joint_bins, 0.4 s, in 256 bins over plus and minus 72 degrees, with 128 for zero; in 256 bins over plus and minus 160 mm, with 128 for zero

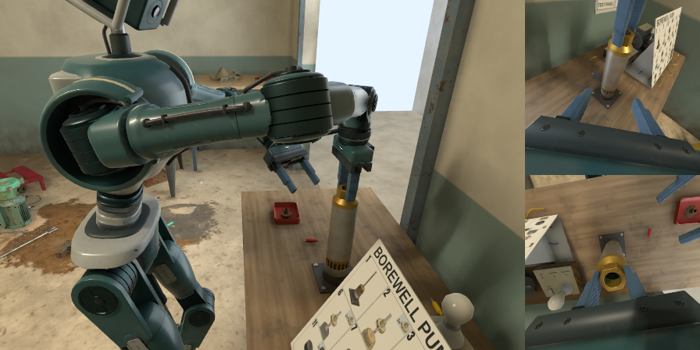R joints 105 20 -108 83 -74 79 53, 505 -70 261, -1 0 -100, -11 99 0, 40. L joints 55 54 -75 127 -132 36 22, 429 47 221, 45 -70 -55, -84 -54 0, 72. Torso joints 455. Base. Camera 267 -746 633, 6 90 -44, 100 -6 1

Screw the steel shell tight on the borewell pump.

129 128 127 128 129 127 149 70 128 128 128 128 128 128 128 167 128 128 128 128
